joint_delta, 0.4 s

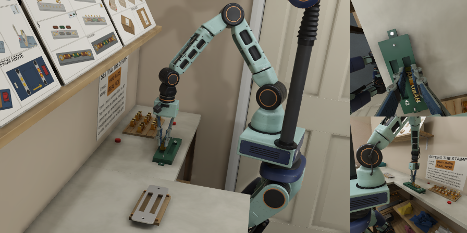R joints 3 32 35 117 -28 40 128, 410 190 881, -1 0 -100, 98 22 -1, 15. Torso joints 346. Base. Camera -293 1864 1665, 34 -87 -35, -91 -40 10

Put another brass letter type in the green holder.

R498505493504494491502496 B500500500
